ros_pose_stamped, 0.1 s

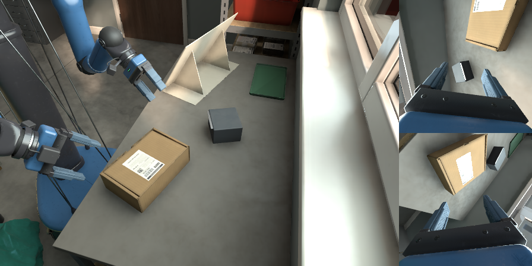R 572 -164 227, 42 58 -70, 1 76 64, 80. L 506 169 208, 77 0 -64, -64 1 -77, 80. Base. Camera 1038 -349 738, -40 59 -71, 83 56 0
right_pose: {position: {x: 0.5722, y: -0.1638, z: 0.2268}, orientation: {x: 0.077, y: 0.918, z: 0.334, w: 0.199}}
right_gripper: {position: 0.0804}
left_pose: {position: {x: 0.5064, y: 0.1690, z: 0.2080}, orientation: {x: -0.638, y: 0.642, z: -0.300, w: 0.301}}
left_gripper: {position: 0.0797}
base: {forward: 0.0000, left: 0.0000, turn_left: 0.000}

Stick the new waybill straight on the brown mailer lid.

finished: true
